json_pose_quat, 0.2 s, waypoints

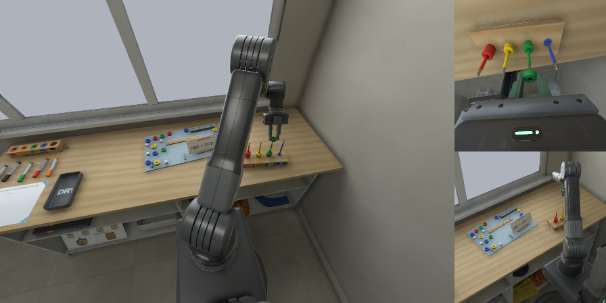R 457 -365 170, -42 5 -91, -12 -99 0, 27. Base. Head -11 49. Camera -91 -17 764, 64 -13 -75, -20 -98 0
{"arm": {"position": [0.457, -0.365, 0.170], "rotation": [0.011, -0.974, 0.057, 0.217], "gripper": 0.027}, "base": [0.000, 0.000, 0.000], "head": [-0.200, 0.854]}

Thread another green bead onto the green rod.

{"arm": {"position": [0.457, -0.364, 0.165], "gripper": 0.017}}
